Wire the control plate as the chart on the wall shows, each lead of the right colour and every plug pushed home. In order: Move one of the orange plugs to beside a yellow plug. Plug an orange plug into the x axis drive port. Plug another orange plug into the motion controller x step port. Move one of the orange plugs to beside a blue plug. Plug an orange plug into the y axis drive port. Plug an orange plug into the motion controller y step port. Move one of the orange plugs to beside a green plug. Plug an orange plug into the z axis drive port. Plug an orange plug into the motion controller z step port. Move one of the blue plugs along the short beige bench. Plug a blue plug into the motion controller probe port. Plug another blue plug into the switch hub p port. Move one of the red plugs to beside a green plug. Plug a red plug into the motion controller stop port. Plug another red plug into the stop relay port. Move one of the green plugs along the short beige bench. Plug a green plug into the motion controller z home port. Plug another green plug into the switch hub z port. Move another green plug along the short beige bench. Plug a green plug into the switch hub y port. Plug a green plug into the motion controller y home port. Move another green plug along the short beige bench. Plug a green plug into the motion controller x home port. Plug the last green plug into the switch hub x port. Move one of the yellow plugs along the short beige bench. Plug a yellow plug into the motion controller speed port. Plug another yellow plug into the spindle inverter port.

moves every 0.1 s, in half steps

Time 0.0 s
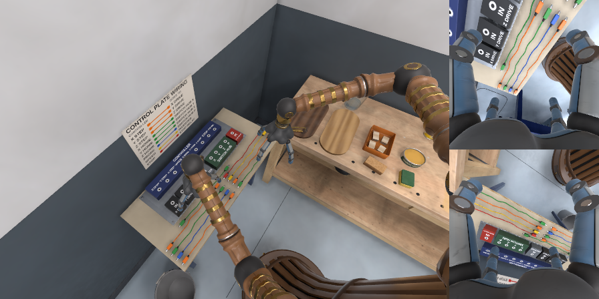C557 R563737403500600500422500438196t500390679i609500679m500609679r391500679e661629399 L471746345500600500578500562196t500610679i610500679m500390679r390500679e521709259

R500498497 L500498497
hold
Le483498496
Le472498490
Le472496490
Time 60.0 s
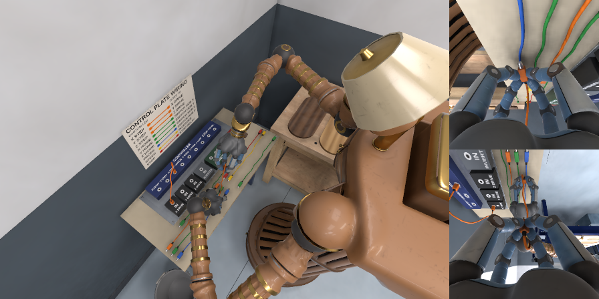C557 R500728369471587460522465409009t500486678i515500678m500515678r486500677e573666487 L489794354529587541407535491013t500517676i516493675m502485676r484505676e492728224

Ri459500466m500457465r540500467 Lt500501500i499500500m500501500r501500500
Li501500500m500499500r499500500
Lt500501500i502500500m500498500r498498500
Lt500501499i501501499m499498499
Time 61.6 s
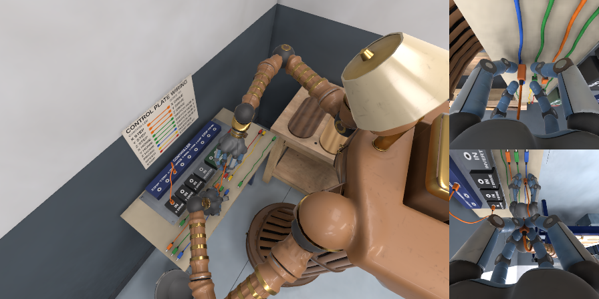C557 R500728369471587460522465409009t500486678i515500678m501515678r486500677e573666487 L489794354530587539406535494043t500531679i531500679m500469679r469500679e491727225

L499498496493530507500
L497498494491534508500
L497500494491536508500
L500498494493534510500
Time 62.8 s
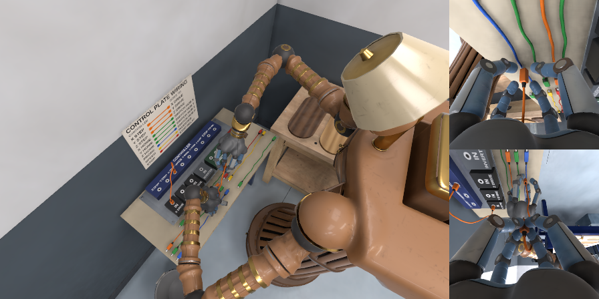C557 R500728369471587460522465409009t500486678i515500678m501515678r486500677e573666487 L488795351532593518408526528043t500531679i531500679m500469679r469500679e478717235

Lt500497500i497500500m500503500r503500500
Lt500495500i495500500m500505500r505500500
Lt500495500i495500500m500505500
Lt500495500i495500500m500505500r505500500
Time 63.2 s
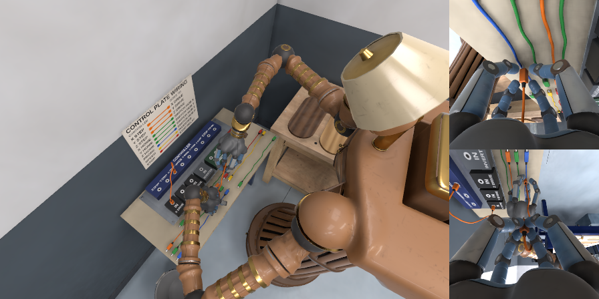C557 R500728369471587460522465409009t500486678i515500678m501515678r486500677e573666487 L488795351532593518408526528035t500527679i527500679m500473679r473500679e478717235

Lt500495500i495500500m500505500r505500500
Lt500495500i494500500m500505500r505500500
Lt500495500i494500500m500505500r505500500
Lt500495500i494500500m500505500r505500500
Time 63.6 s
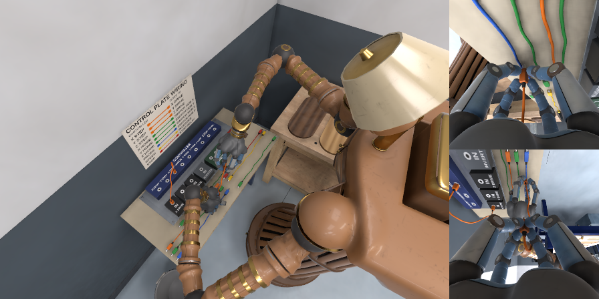C557 R500728369471587460522465409009t500486678i515500678m501515678r486500677e573666487 L488795351532593518408526528022t500520679i520500679m500479679r479500679e478717235

Lt500495500i494500500m500506500r505500500
Lt500495500i494500500m500506500r506500500
Lt500495500i493500499m500506499r506500499
Lt500494497i490500495m500509495r509500495
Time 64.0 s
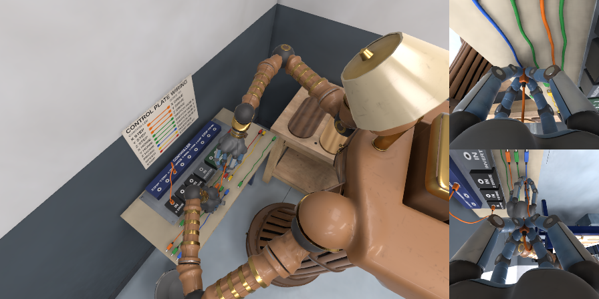C557 R500728369471587460522465409009t500486678i515500678m501515678r486500677e573666487 L488794351532593518408526528015t500517680i517500680m500482680r482500680e478717235

Lt500483489i474500482m500526483r526500483
Lt500472479i460501467m500540468r539500469
Lt500470477i457501463m500542465r542499465
Li458501464m501541466r541498466
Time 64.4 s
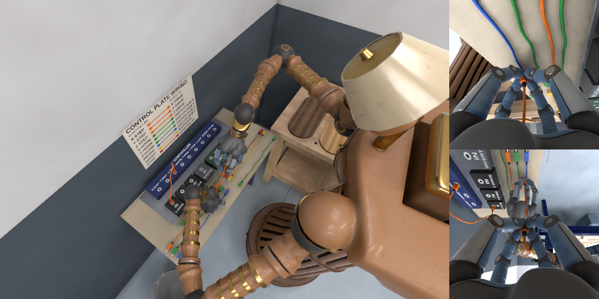C557 R500728369471587460522465409009t500486678i515500678m501515678r486500677e573666487 L488795351532593518408526528010t500514678i514499678m499485678r485501678e478717235

Li459502465r540498467
Lt500472479
hold
L503496500
R501502504501502499500 L500484497
R498504510501506499500 L497464494
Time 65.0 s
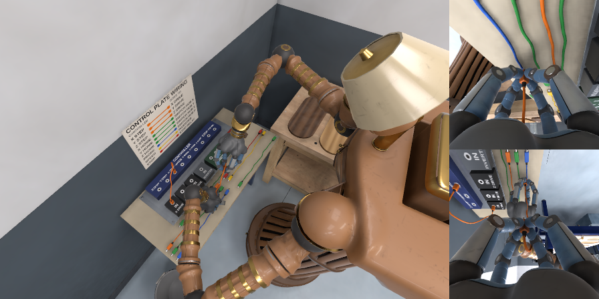C557 R500729370471587460521465409009t500486678i515500678m501515678r486500677e573666487 L488793351532593518408526528010t500514678i514499678m499485678r485501677e478716235

R497508514503512497500 L496436490e489464491
R493512520504516496500 L493416487e486452488
R492514521504518496500 L492406486e488450490
R491514519506520497500 L492402486e488450492
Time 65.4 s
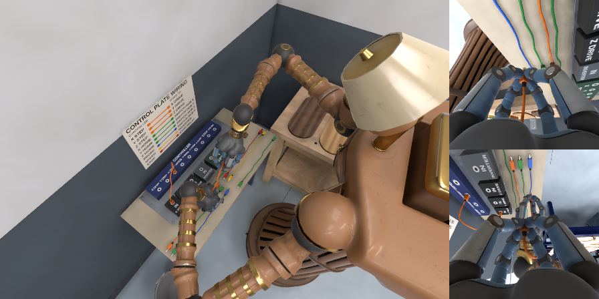C557 R497731374470589466510467406009t500486678i515500678m501515678r486500677e573665487 L486776348531593518407526528010t500514678i514499678m499485678r485501677e476707231

R491514519507520496500 L491402487i459503465m502540467r540497468e488446492
R491514519506518495500 L488402490
R489514521504518496500e490490493 L478404496
R488516519504518496500 L467410503499500501500
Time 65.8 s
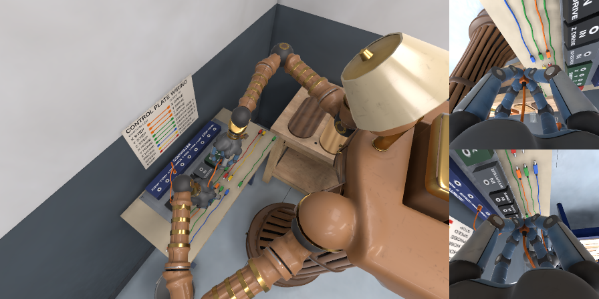C557 R495734377469591473497470405009t500486678i515500678m501515678r486500677e571662485 L483758345531593519407525528010t500514678i514499678m500485678r485501677e474695229

R486514518504518496500 L445430517497498503500
R488514516505518493500 L428452534496496504500e465460551
R488514516505518493500 L417472546496496504500i458504465e462464562
R485514516504520496500 L414486551495496507500e465474565
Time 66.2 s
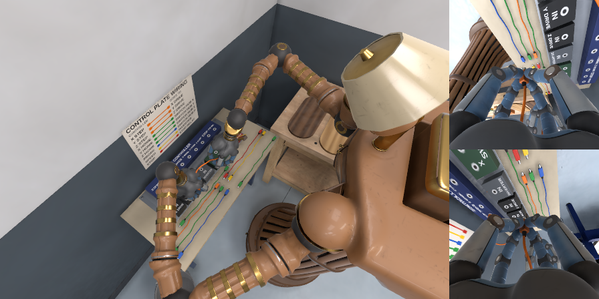C557 R491739382470593481480474405009t500486678i515500678m501515678r486500677e567661483 L466744352528595517406524525010t500514678i514499678m500485678r485501677e468685238

R487514515504520496500 L416492553497496508500e467480571
R487512512503518494500 L418492553497496508500e470484574
R485514514503518494500 L418492553495496510500e473484574
R484514512503518494500 L416494553495496510500e474482581
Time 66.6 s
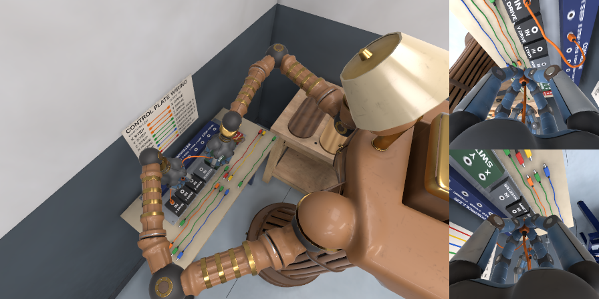C557 R487742385471595487467477408009t500486678i515500678m501515678r486500677e564661481 L449742362524596515405521522010t500514678i514499678m500485678r485501677e461681254

R483514511503518494500 L415494556495496510500e477480584
R483514508503518494500 L417494557497496508500e481486586
R481518506502518493500 L420500555497494508500e483492588
R480522508502518493500 L424510550495494510500i458505464m502540468r539496468e488492587
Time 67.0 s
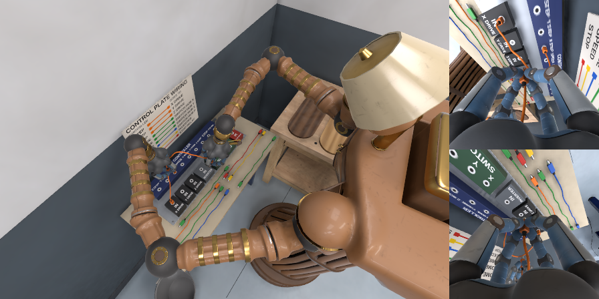C557 R483745387474596493453481414009t500486678i515500678m501515678r486500677e559662477 L430741374520597512403517519010t500514678i514499678m500485678r485501677e457677272

R484532506502516496500 L440534541497496508500e494510571
R486538505502514496500 L459554529498498507500e498526554
R490542504500512497500 L477568516e500532535
R494542503501508499500 L490570507
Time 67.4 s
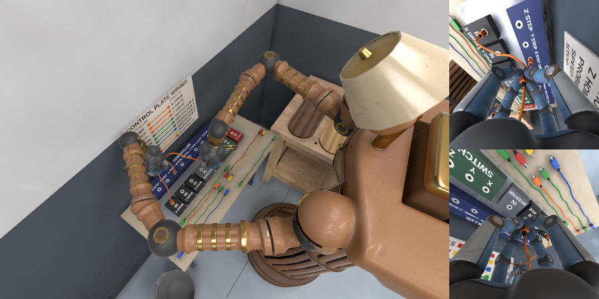C557 R478755389479598496442484420009t500486678i515500678m501515678r486500677e554666474 L417752382516598510402514516010t500514678i514499678m500485678r485500677e456681283

R497540503501504499500 L500568503i458501464m500541466r541500467
R500538500500502500500e493524495 L503564500
R500538500e494524497 L504564499
R501536501500502500500e494526497 L504562499
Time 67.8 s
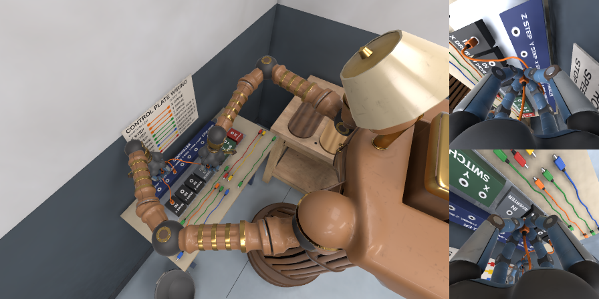C557 R477764389479598497440485422009t500486678i515500678m501515678r486500677e553671473 L416767383515598510402513516010t500514678i514499678m500485678r485501677e457688284

R503536500e494524497 L503560500
R503530500 L503554500
R503518500 L504538502e505518512
R504512502 L504522499500500503500
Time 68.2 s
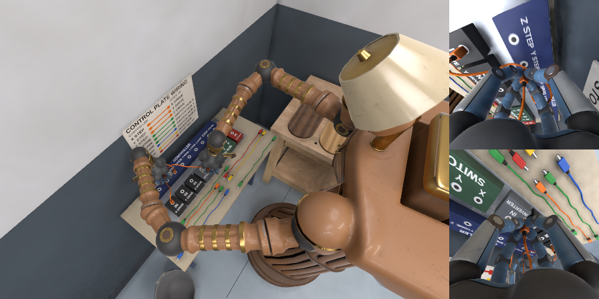C557 R477771389480598498439485422009t500486678i515500678m501515678r486500677e552675472 L416779383515598510402513516010t500514678i514499678m500485678r485501677e458695285

R504506502 L504508499
hold
hold
hold
hold
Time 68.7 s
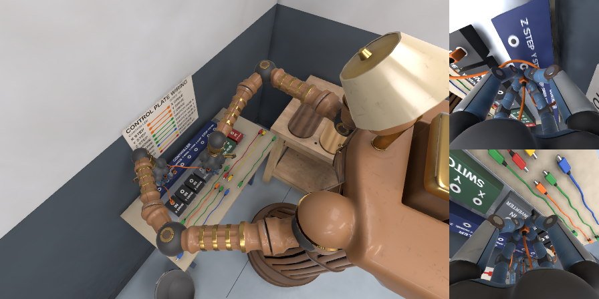C557 R477772389480598498439485422009t500486678i515500678m501515678r486500677e552676472 L416780383514599510402512516010t500514678i514499678m500485678r485501677e458695285

L503502500502500496500
L503508500502498493500
L501512501500498494500
L501512501
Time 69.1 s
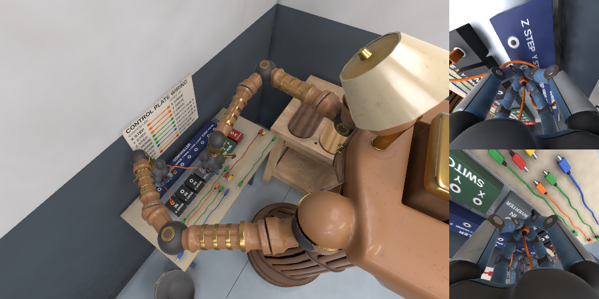C557 R477772389480598498439485422009t500486678i515500678m501515678r486500677e552676472 L416783383518598511403516515010t500514678i514499678m500485677r485501677e458697286

L503514500
L504516502
L504522502
L503526500
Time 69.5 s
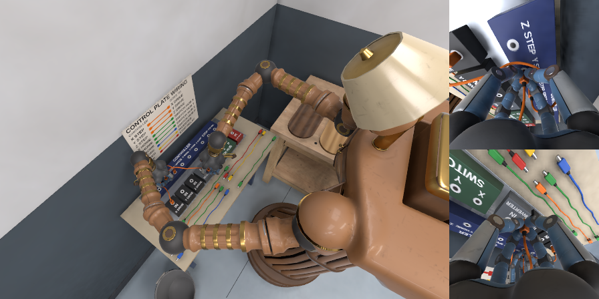C557 R478772389479598498439485422009t500486678i515500678m501515678r486500677e552676472 L416785382518598511403516516009t500514677i514498678m499485677r485501677e459699287

L503526500
hold
L504512502
L504502502
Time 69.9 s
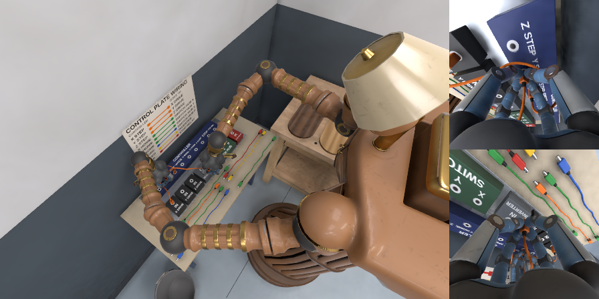C557 R477772389479598498439485422009t500486678i515500678m501515678r486500677e552676472 L416786382518598511403516516009t500514677i514498678m499485677r485501677e459700287

hold
L503502500
hold
hold
Li459502466m501540467r540499468
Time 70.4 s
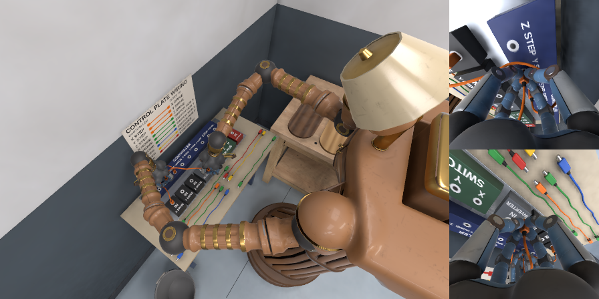C557 R477772389479598498439485422009t500486678i515500678m501515678r486500677e552676472 L416786382518598511403516516009t500514677i514498678m499485677r485501677e459700287

Lt500482486i471502477m501529478r529499478
Lt500501497i496502493m501504494r504499494
Lt500515501i515501500m501486501r486499501
L501500501t500517502i518501501m500482502r483498502
Lt500518504i520501504m500481504r481498504
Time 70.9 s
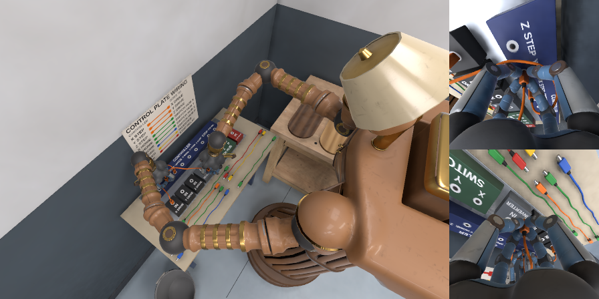C557 R477772389480598498439485422009t500486678i515500678m501515678r486500677e552676472 L416786383518598511403516516022t500521676i519500676m500480676r480501676e459700287

Lt500513503i516500503m500491502r486499503
Lt500511503i512500503m500498501r490499503
L503496500i508499502m500502500r493499502
L503486500t500498499i494499497m500508496r506500497
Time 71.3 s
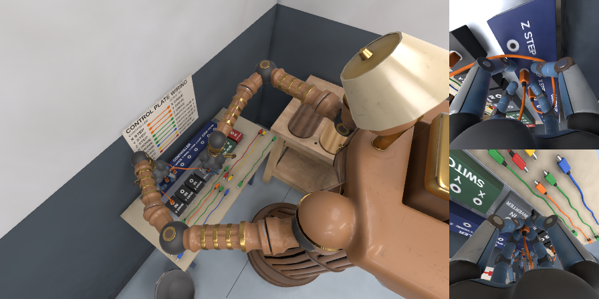C557 R477772389479598498439485422009t500486678i515500678m501515678r486500677e552676472 L416785382518598511402516515046t500533678i536501679m500468679r466500679e459699287

L501468501t500486494i478499490m500520490r521500490e497482506
L500440500t500476489i466499482m500530483r533500482e493468504
L497418494t500477487i468500480m500529481r531500480e493460498
L490408480t500511506i515500508m500484508r485500508e495458488
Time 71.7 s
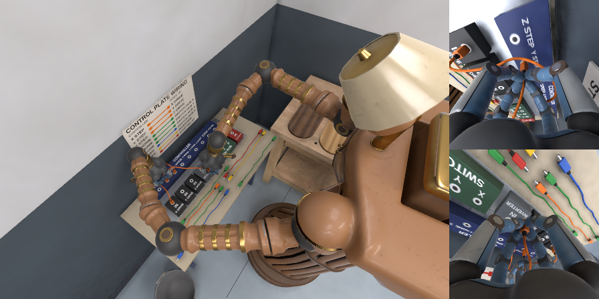C557 R477772389480598498439485422009t500486678i515500678m501515678r486500677e552676472 L416775382517598511402516515005t500513669i510500666m500489668r489501668e457693285

L477404466i524500513m500475512r476499512e495456486
L472410452t500519510i528499515m500471514r472498514e497458481
R501500499 L468418448t500507503i511500505m500487505r489500505e496458484
R492500494500508500500 L469424439i501500501m500499500r499500500e500464476
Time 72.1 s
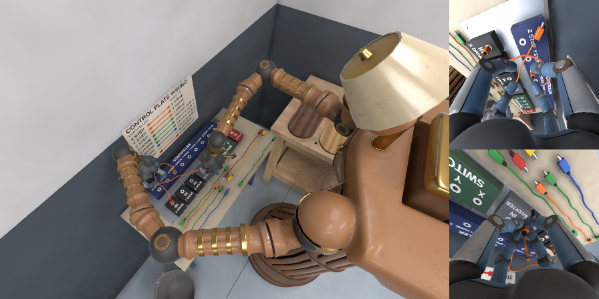C557 R477772389479598498439485422009t500486678i515500678m501515678r486500677e552676472 L409755372517598511402515515049t500532679i535500680m500463681r464500681e456683278

R479502486500520500500 L475428434500498500500t500499500i497500499m500505498r504500498e501468466
R462504473500534500500 L491440422500492500500e505472446
R446506462500546500500 L508454411500488500500i498500499r502500499e512482427
R440506458501550499500 L521464405501486499500i499500499e518492416
